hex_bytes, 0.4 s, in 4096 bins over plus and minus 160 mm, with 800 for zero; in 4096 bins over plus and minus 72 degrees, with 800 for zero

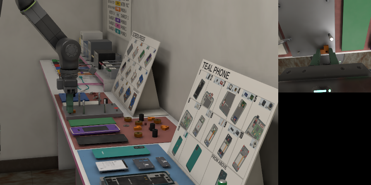R -252 461 1667, 0 100 0, 26 0 -97, 25. Base. Camera 498, 0 23 97, 100 -1 0

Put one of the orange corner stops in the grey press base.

7FB7FD834800800800FEF800800800
